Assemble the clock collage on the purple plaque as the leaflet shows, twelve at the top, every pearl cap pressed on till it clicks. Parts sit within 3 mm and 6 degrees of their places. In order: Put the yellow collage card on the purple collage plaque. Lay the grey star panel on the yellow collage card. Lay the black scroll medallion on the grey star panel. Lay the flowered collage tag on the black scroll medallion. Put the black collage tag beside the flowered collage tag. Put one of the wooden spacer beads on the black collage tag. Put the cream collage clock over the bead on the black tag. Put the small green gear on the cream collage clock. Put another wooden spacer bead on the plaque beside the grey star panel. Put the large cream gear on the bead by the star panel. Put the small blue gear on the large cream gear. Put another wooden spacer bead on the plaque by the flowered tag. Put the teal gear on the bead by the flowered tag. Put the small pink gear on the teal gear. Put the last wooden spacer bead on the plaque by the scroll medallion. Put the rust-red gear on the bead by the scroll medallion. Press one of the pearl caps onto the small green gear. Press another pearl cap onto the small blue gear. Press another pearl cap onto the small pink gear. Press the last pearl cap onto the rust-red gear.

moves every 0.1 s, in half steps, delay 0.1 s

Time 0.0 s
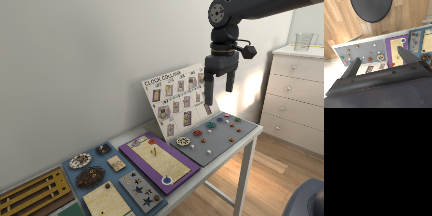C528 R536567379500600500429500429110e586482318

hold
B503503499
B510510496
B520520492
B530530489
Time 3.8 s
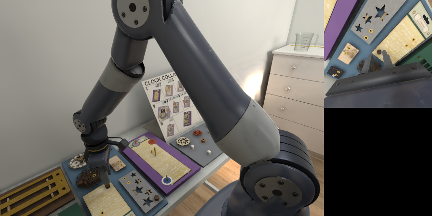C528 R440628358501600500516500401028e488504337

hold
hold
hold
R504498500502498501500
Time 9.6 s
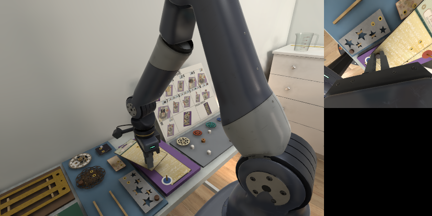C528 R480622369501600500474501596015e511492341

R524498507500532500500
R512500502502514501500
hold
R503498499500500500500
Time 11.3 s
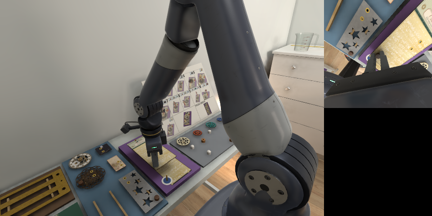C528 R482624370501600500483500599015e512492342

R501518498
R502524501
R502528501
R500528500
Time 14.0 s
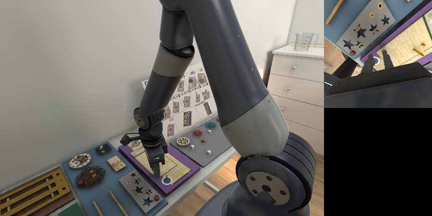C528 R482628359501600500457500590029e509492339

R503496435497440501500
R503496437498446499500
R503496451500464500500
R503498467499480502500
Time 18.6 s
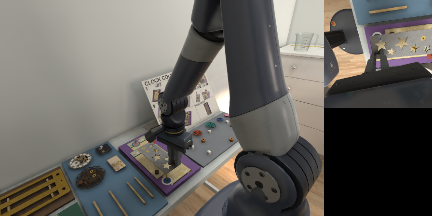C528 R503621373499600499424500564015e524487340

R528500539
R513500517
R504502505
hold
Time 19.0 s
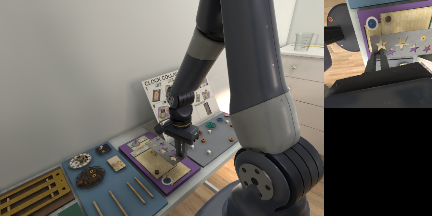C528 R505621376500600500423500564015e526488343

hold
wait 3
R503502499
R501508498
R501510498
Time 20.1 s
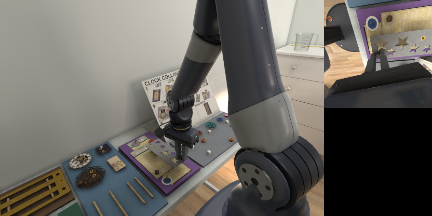C528 R505624376500600500423500564015e524489346

R502520501
R501524498
R500526500
R500528500
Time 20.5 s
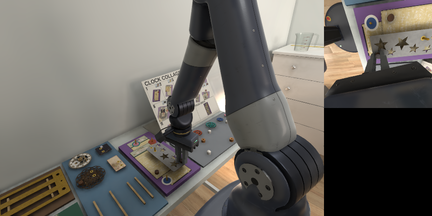C528 R505630376500600500423500564015e521492350

R500528500
R500518500
R503506499
R503502499
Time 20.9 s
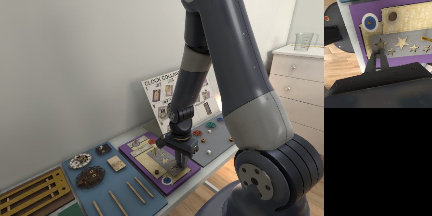C528 R505633376500600500423500564015e519495354

hold
hold
R501500498500500500514
hold
hold
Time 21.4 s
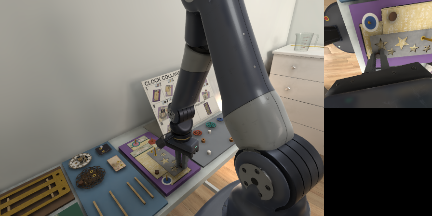C528 R505633376500600500423500564028e519495354

R502500501
hold
hold
R497492498500498500500
R489482499500496500500
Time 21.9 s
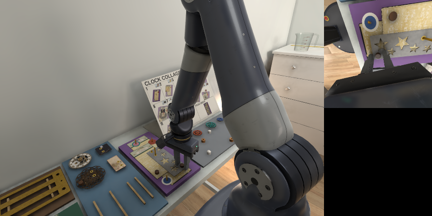C528 R505633376500600500423500564029e519494354

R466478495500488500500
R435482488500474500500
R410490483500458500500
R399494484500446500500
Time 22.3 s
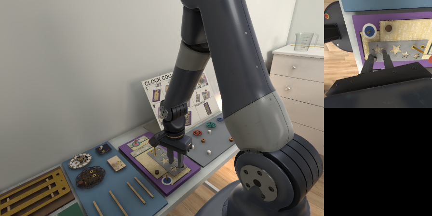C528 R495629375500600500414500552029e514494348

R397496483499438502500
R399496484499434502500
R403498484499432502500
R409498485499432502500
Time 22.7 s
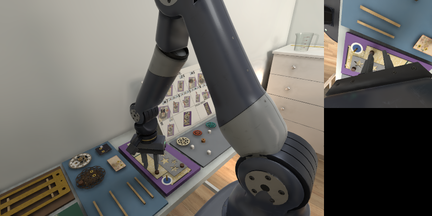C528 R470628371500600500400500500029e503497345

R411496486500432500500
R411496486500432500500
R408496484499432502500
R408496484499432502500
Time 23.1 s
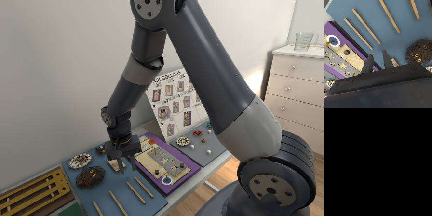C528 R449628368501600500414500450029e493502343

R405496485499434502500
R401496485499436502500
R399496484500440500500
R405496485500450500500
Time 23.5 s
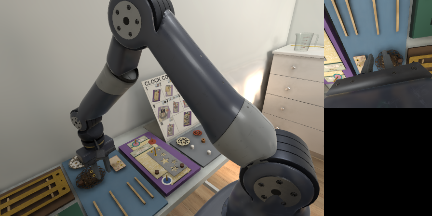C528 R430627365501600499443500418029e482510340

R422496488499462502500
R448498491499478502500
R473498494501490503500
R492498498
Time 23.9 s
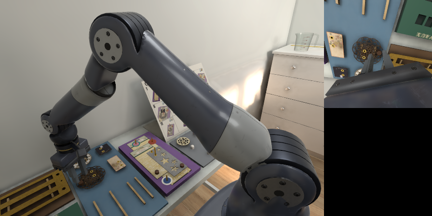C528 R415627363501600499465499407029e476517339

hold
hold
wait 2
R504496500
hold
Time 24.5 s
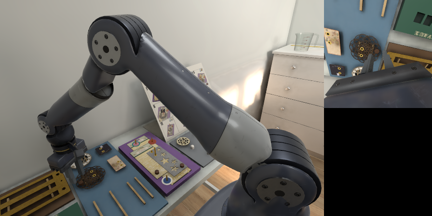C528 R414627362500600499465499406029e476517339

hold
hold
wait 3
R503508502
R507518504
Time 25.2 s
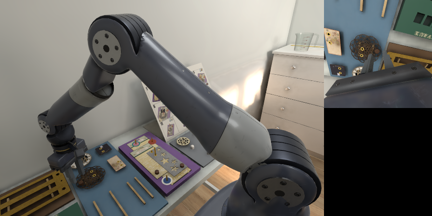C528 R415628363500600499465499406029e476517339

R506526501500498500500
R504528500
R503522499500500500500
R502512501
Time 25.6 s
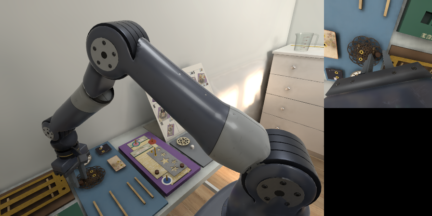C528 R415634363500600499466500406029e474520340

R502506501
hold
hold
hold
R503496499500500500471
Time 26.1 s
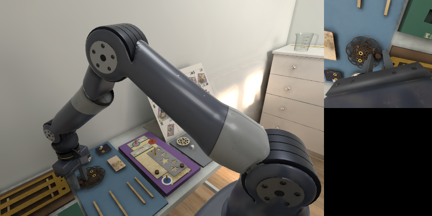C528 R415634363500600499466500406028e474520340

hold
R503498499
hold
hold
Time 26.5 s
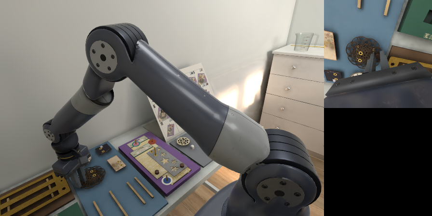C528 R415634363500600499466500406015e474520340

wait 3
R503484499
R504468500
R510446503
R521436507
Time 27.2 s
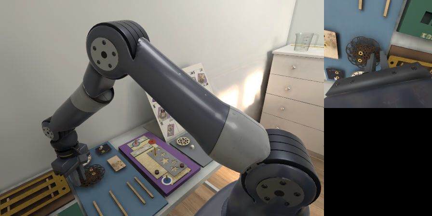C528 R416628363500600499466500406015e476516340

R546448517
R572474527
R590488535
R597494537
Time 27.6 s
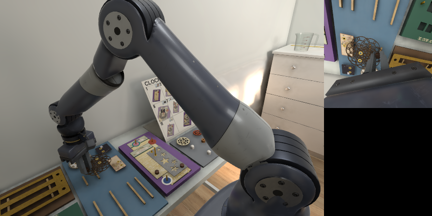C528 R430621369500600499466499406015e487507341

R598498538
R600500539
R600498539
R598498538
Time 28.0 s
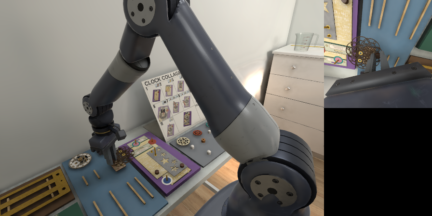C528 R448621376500600499466499406015e498500345

R597498537
R585498532
R567500524
R542500515
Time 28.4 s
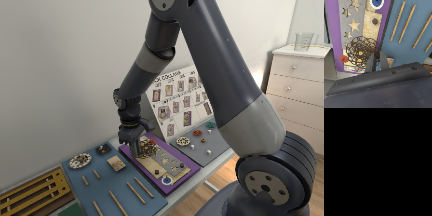C528 R468621383500600499466499406015e507496348

R519498506
hold
hold
R500500500
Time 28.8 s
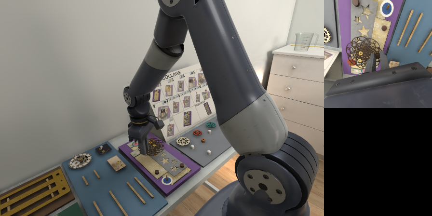C528 R471621384500600499466499406015e508496348

hold
hold
hold
R501500498
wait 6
R502502501
R504506500
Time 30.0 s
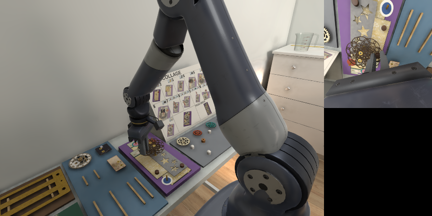C528 R471621384500600499466499406015e508496348

R504508500
R503508499
R503510499
R503510499
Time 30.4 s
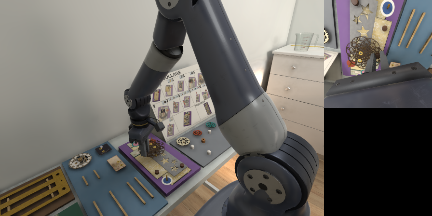C528 R472624384500600499466499406015e507497350

R500514500
R500518500
R501522498
R503526499
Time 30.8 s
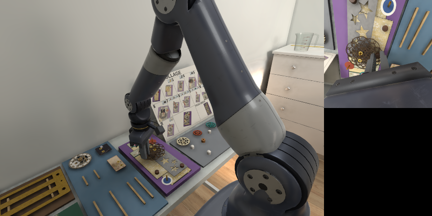C528 R472627384500600499466499406015e505499352

R503526499
R503524499
R501516498
hold
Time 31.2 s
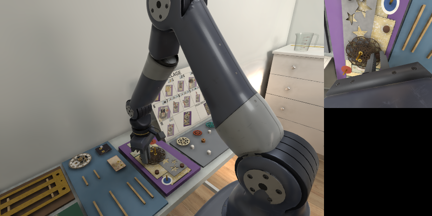C528 R472632384500600499466499406015e502502354

R502500501
R502500501
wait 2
R501500498500498500511
hold
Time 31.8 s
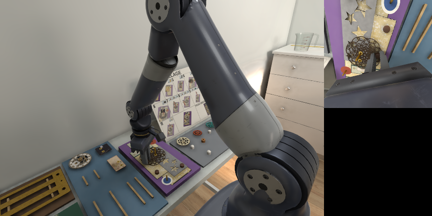C528 R472632384501600499466500406015e502502354

hold
hold
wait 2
R500494500502502501500
R495484501
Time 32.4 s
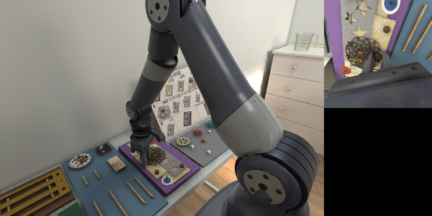C528 R472633384500600499466500406026e502502354

R477480501500510500500
R450482504500522500500
R428488505499536502500
R414494506499548502500
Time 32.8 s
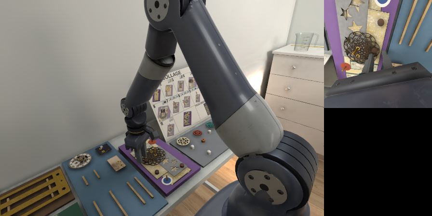C528 R464629385500600500455500411026e499503352

R412496505500550500500
R421498506500544500500
R438498504499532502500
R460498502499518502500
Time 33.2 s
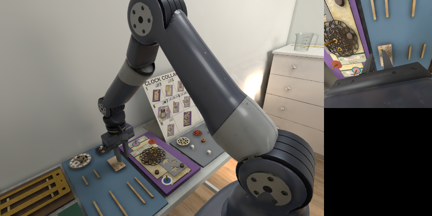C528 R444628386500600499426500433026e491509352

R478496502499508502500
R493498501
hold
hold
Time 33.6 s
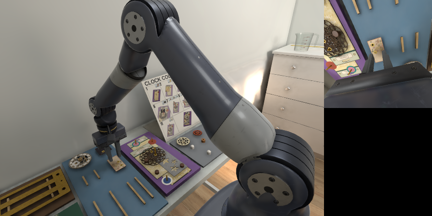C528 R441628387500600499423499436026e489511352

hold
hold
R503498499500500500528
hold
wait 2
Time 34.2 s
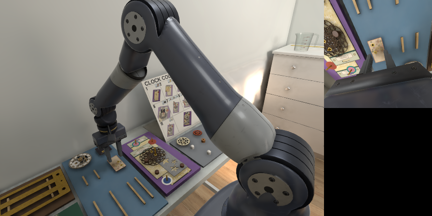C528 R441628387500600499423499436049e489511352

hold
hold
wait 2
R500508500
R500518500501500498500
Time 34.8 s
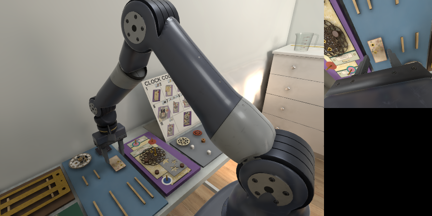C528 R441629387500600499423499436054e489511353

R502526501
R503526499
R503520499
R503512499
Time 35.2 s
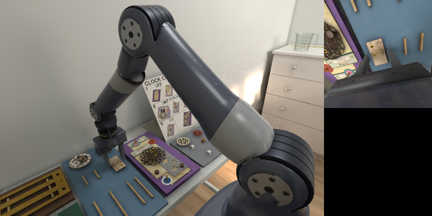C528 R441634387501600499423500436054e487514354

R503506499
hold
hold
hold
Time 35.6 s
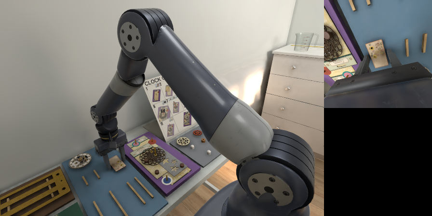C528 R441635387501600499423500436054e486515354

hold
hold
hold
R503496499
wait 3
R502500501500500500460
R500498500500500500460
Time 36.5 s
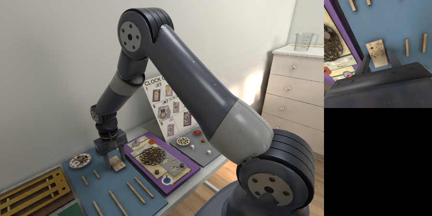C528 R441635387501600499423500436054e486515354

R501498498502500501460
R503498499502500501460
R503498499500500500490
R503498499500500500490
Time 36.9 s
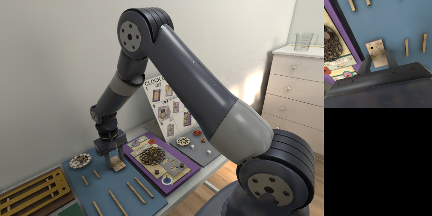C528 R441635387501600500423500436043e486514354

R503500499500500500490
hold
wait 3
R502484501
R502468501
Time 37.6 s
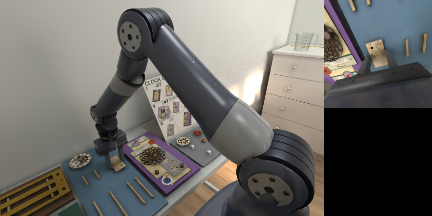C528 R441634387501600500423500436043e487514354

R509450500
R519438504
R544448511
R569470521
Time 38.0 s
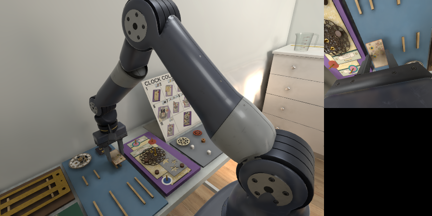C528 R445623388501600500423500436043e493506351

R588486527
R594494528
R593498527
R585498525
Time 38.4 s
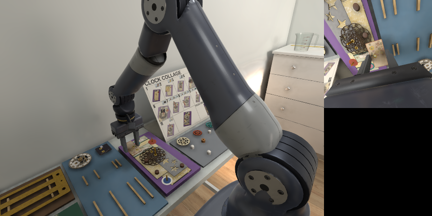C528 R465621394500600500423500436043e504501354

R564498518
R540498511
R518500505
R506500501
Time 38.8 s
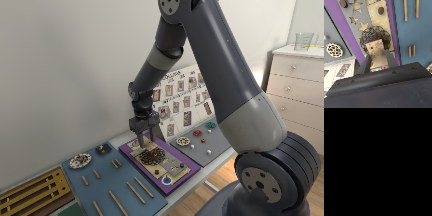C528 R474621397501600500423500436043e509499355

hold
R501498498
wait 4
R500504500
R500508500
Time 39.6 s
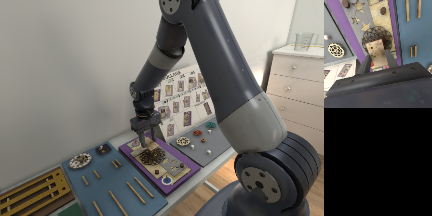C528 R474621397501600500423500436043e509499355

R500510500
R500510500
R500510500
R503510499
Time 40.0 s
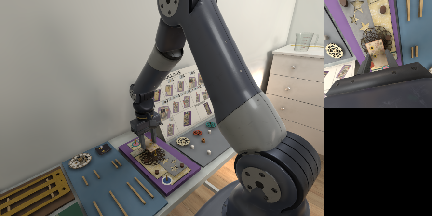C528 R474624397501600500423500436043e508501356

R503512499
R503518499
R501524498
R501526498
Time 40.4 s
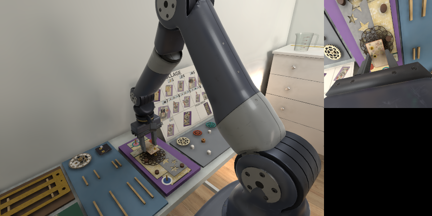C528 R474628397501600500423500436043e506503358

R502522501
R503516499
R501510498
R501504498
